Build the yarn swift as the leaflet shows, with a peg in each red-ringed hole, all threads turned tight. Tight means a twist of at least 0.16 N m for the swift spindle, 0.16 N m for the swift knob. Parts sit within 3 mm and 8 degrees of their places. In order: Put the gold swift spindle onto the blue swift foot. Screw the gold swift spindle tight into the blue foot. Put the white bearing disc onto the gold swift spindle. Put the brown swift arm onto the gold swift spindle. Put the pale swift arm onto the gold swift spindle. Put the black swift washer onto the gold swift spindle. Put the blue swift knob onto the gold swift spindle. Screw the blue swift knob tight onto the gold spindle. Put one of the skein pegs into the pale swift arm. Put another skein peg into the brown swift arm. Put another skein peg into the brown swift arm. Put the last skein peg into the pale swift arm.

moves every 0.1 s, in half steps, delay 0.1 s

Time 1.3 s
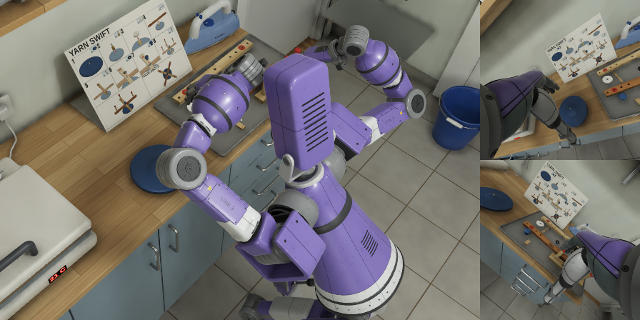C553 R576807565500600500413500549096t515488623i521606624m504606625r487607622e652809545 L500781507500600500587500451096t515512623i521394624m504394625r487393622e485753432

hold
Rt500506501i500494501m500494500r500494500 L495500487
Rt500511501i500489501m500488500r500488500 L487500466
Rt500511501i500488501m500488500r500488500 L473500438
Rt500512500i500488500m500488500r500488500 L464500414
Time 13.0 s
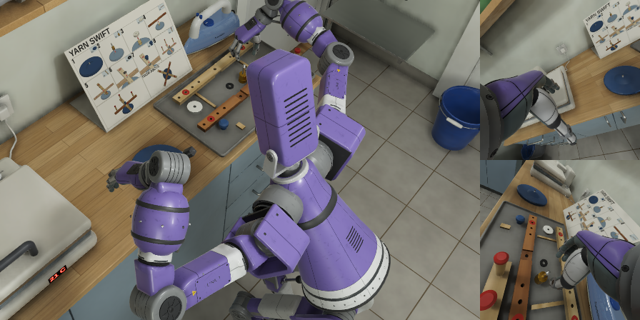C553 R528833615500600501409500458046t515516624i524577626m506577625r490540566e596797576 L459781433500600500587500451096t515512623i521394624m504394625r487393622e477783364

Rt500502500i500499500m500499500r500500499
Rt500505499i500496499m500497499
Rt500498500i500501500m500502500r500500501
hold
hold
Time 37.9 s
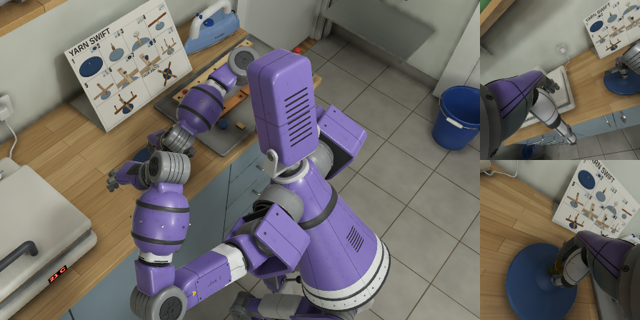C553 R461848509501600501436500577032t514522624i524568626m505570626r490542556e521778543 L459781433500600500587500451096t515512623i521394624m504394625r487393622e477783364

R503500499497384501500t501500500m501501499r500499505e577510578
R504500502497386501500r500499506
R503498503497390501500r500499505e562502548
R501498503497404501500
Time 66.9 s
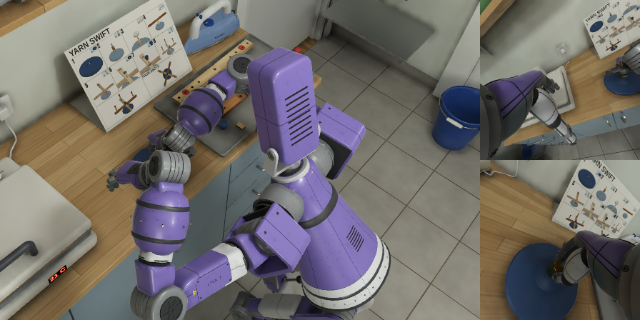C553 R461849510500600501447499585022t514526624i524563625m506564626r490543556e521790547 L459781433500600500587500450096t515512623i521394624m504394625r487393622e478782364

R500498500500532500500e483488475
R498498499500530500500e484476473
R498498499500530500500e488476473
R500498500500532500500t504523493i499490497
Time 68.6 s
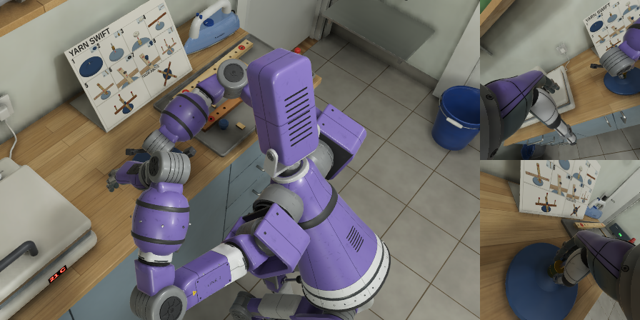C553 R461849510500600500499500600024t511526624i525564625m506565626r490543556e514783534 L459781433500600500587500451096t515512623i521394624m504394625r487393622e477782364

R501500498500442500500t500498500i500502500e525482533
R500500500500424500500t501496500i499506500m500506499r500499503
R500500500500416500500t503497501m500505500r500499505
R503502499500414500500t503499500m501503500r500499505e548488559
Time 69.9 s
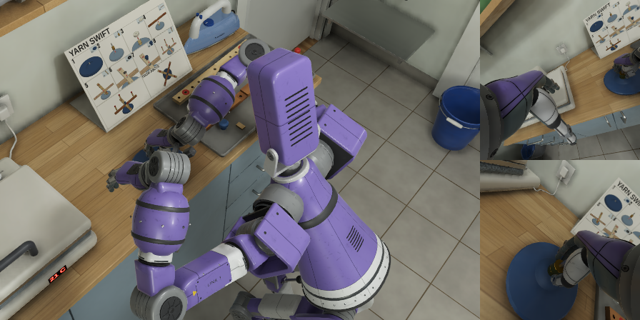C553 R462849509500600500414500551034t515522624i524571625m507572625r490540566e529779553 L459781433500600500587500451096t515512623i521394624m504394625r487393622e477782364

R499502502
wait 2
Rt500501500i500499500m500499500
Rt500504500i500496500m500495500
hold
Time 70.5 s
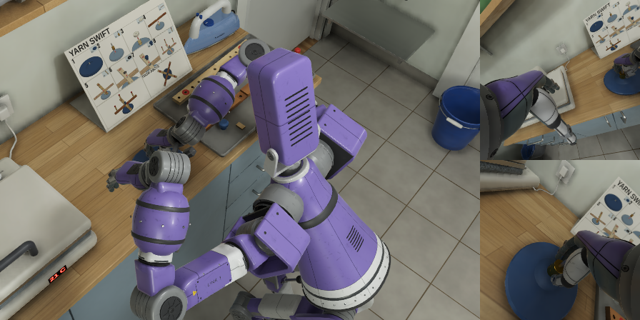C553 R462849509500600500414500552034t515522624i524571625m507571625r490540566e529780553 L459781433500600500587500451096t515512623i521394624m504394625r487393622e477782364

Rt500504500i500496500m500495500
Rt500503500i500496500m500495500
Rt500498500i500496500m500495500
Rt500503499i499499499m500498499
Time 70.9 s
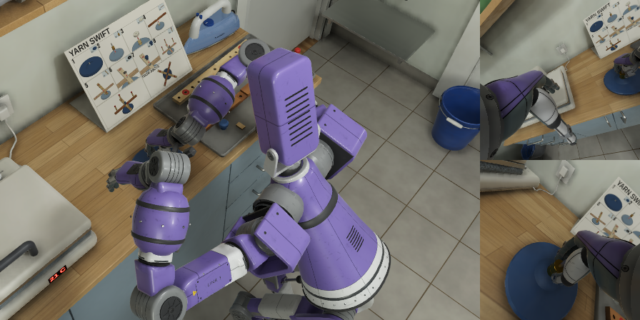C553 R462849509500600500414500552025t515525624i524565625m507565626r490540566e529780553 L459781433500600500587500451096t515512623i521394624m504394625r487393622e477782364

Rt501516496i499494498m499494497r500500498
Rt503527492i498489497m499489495r500500497
Rt503530489i498486496m499486494r500500497
Rt503529489i498485495m500485493r500500497
Rt503529489r500500497
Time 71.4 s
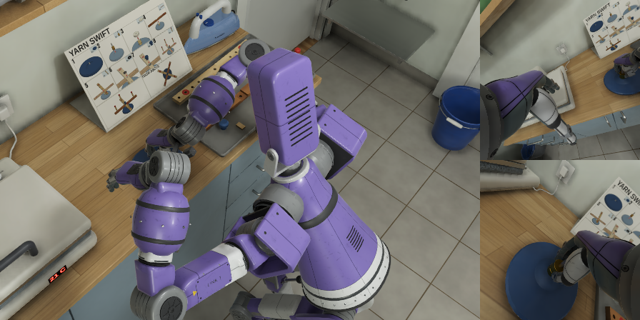C553 R462849509500600500414500552022t515528624i524565625m506565625r490540563e529780553 L459781433500600500587500451096t515512623i521394624m504394625r487393622e477782364

hold
R500500500500502500500m499485494r500501497
R500500500500504500500
R500500500500510500500
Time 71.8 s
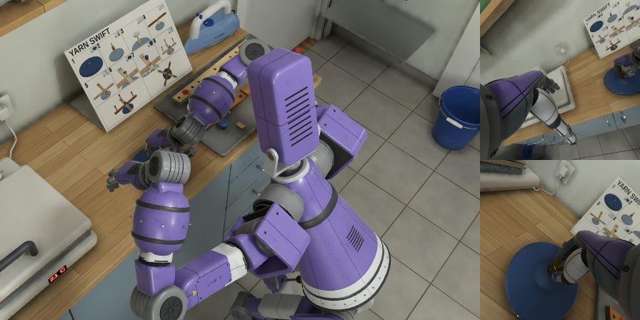C553 R462849509500600500415500552021t515528624i524565625m507565625r490541560e529780553 L459781433500600500587500451096t515512623i521394624m504394625r487393622e477782364

R500500500500514500500r500501498
R500500500500516500500
R500500500500516500500e491492487
R501500503500518500500
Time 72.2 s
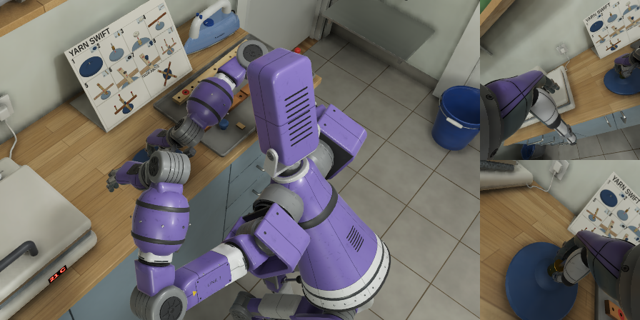C553 R462849509500600500420500559021t513528624i524564625m507565625r490542557e527780552 L459781433500600500587500451096t515512623i521394624m504394625r487393622e477782364

R501500503502518501500
R501500503500518500500t507529489m498484493r500501499
R501500503500518500500
R501500503500514500500t510529489m499483493
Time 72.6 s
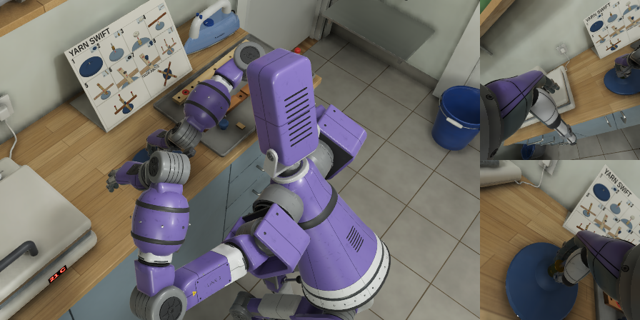C553 R462849509500600501426499567021t511528624i524563625m507565626r490542557e525779549 L459781432500600500587500451096t515512623i521394624m504394625r487393622e477782364

R501500503500510500500
R501500503501508498500
R501500503501506498500
R501500503500506500500
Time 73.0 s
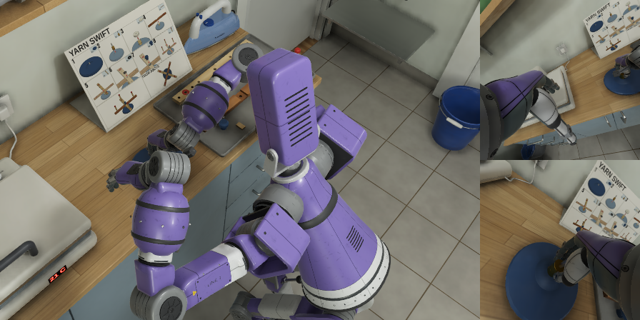C553 R462849509500600500433500574020t511528624i525563625m506565625r490543556e524779548 L459781433500600500587500451096t515512623i521394624m504394625r487393622e477782364

R501500503500508500500t511530489
R499500502500508500500
R500500500500506500500
R502500501500506500500
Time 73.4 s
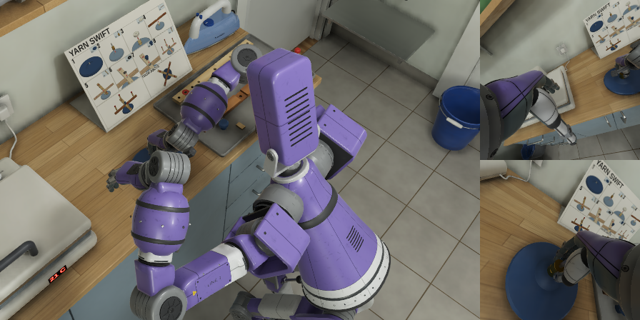C553 R462849509500600500436500577021t511528624i525563625m506565625r490543556e523779547 L459781433500600500587500451096t515512623i521394624m504394625r487393622e477782364

R501500503500508500500t512530488i496486495
R499500502500508500500
R500500500500508500500
R502500501500506500500
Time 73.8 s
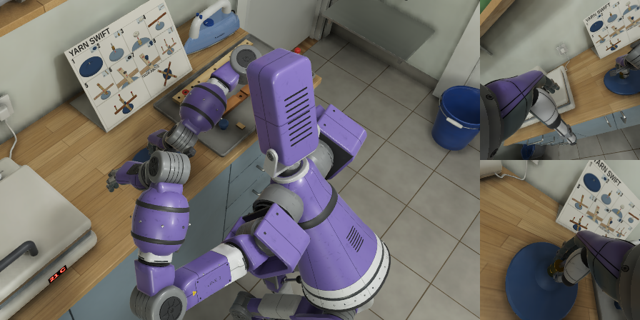C553 R462849509500600500438500579021t512528624i525563625m506565625r490543556e523780546 L459781433500600500587500451096t515512623i521394624m504394625r487393622e477782364

R501500503500506500500t513530488
R499500502500508500500
R500500500500508500500
R500500500500508500500
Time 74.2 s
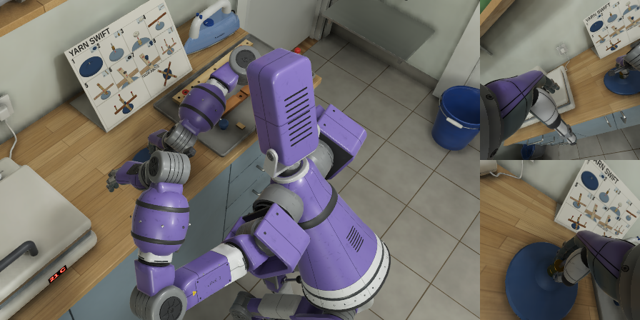C553 R462849509500600500442500581021t512528624i525564625m506565625r490543556e522780546 L459781433500600500587500451096t515512623i521394624m504394625r487393622e477782364

R500500500500508500500t514530488
R500500500500508500500
R499500502500508500500
hold
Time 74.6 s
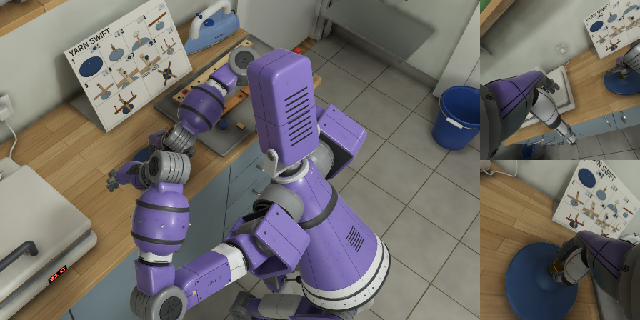C553 R462849509500600500445500584021t512528624i525564625m506565625r490543556e521780545 L459781433500600500587500451096t515512623i521394624m504394625r487393622e477782364

R500500500500506500500
R500500500500508500500t514531488i496485495
R500500500501508498500
R500500500500498500500
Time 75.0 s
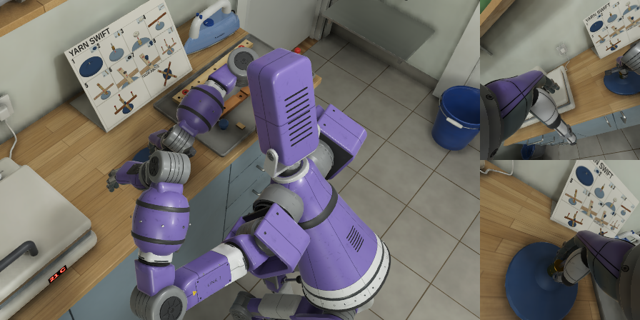C553 R462849509500600500448500586021t513528624i524564625m506564625r490543556e521780544 L459781433500600500587500451096t515512623i521394624m504394625r487393622e477782364

hold
Rt515531487
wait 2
Rt508516496i498492498m499492497
Rt499500500i500499500m500499500
Rt500499500i500501500m500501500
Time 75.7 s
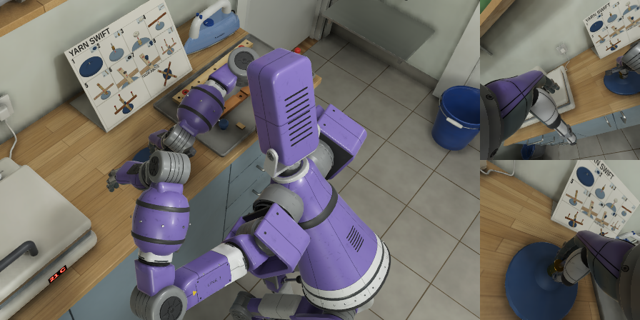C553 R462849509500600500447500585022t513528624i524565625m506564626r490543556e521780545 L459781433500600500587500451096t515512623i521394624m504394625r487393622e477782364

Rt501499500i500502500m501502500
Rt501499500i500502500m500502500
Rt501498500i500502500m500503500
Rt501492500i500508500m500509500r500498504
Rt501493500r500497506
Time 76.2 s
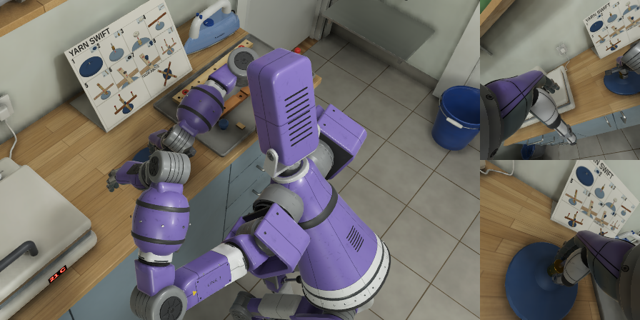C553 R462849509500600500447500585028t513525624i524568626m506568626r490543556e521780544 L459781433500600500587500451096t515512623i521394624m504394625r487393622e477782364

Rt501496500m500505500r500497507
Rt501499500r500499506
hold
hold
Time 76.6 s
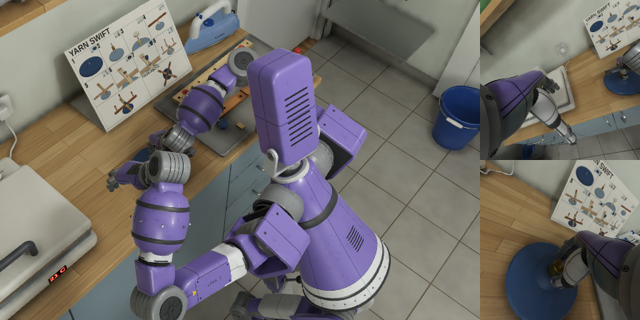C553 R462849509500600500448500585041t514519624i524575626m506575626r490540563e521780544 L459781433500600500587500451096t515512623i521394624m504394625r487393622e477782364

Rr500500501
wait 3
R500480500t500495500i500505500m500505499
R501456503500498500500t500489500i500511500m500511499
R503434508500492500500t500489500i500511500
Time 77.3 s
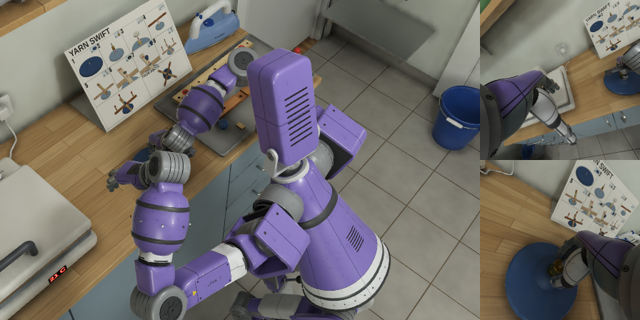C553 R462848509500600500448500585044t515518624i524576626m506576626r490540566e521780544 L459781433500600500587500451096t515512623i521394624m504394625r487393622e477782364

R506426520500484500500m500506500e538458524
R515434549500470500500
R527450576500454500500
R533474592500446500500
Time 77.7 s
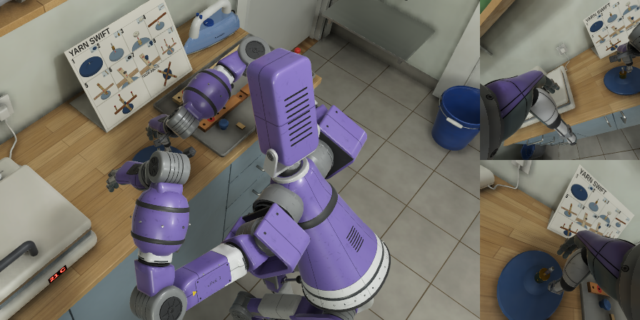C553 R463834514500600500437500578064t515507624i524587626m506586625r490540566e529773550 L459781432500600500587500451096t515512623i521394624m504394625r487393622e477782364

R534488599500442500500e622520586
R536504600500440500500
R536508600500438500500
R537514602500438500500
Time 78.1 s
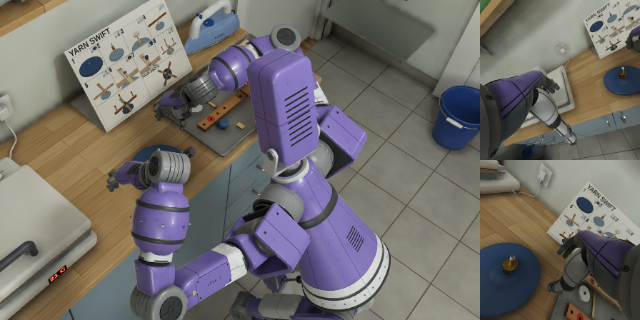C553 R470830534500600500411500546065t515507624i524587626m506586625r490540566e554776568 L459782433500600500587500451096t515512623i521394624m504394625r487393622e477782364

R535514602500440500500
R535518597501440498500
R536520600501438498500e559530511
R534526599500440500500
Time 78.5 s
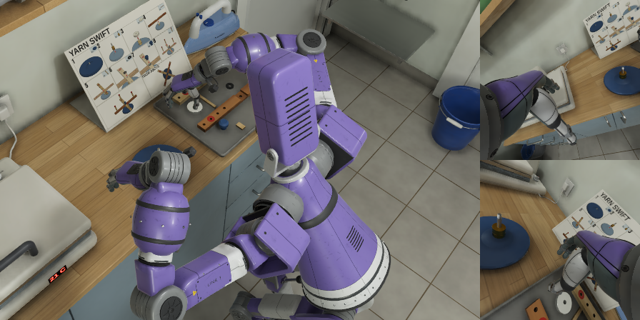C553 R478833555500600500400500504065t515507624i524587626m506586625r490540566e574787576 L459781433500600500587500451096t515512623i521394624m504394625r487393622e477782364

R532536594499444502500
R525552571502454501500
R516560547502468501500
R507554523500482500500
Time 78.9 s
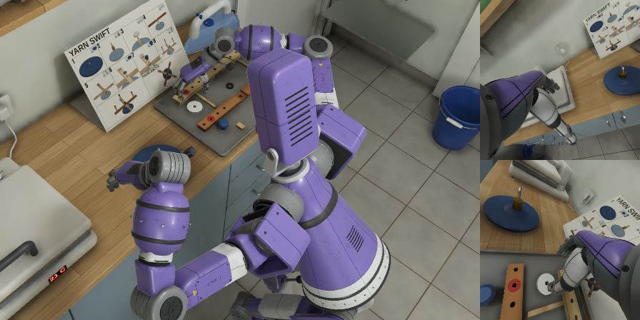C553 R485841574500600500406500466065t515507624i524587626m506586625r490540566e580794577 L459781433500600500587500451096t515512623i521394624m504394625r487393622e477782364

R503544508
R500524500503498499500
R500510500
hold
